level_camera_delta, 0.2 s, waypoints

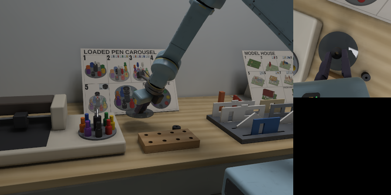R -2 283 807, -36 88 32, 66 0 75, 26. Camera 358, 1 29 96, 100 -4 0

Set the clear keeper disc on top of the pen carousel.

R482446479500498500474
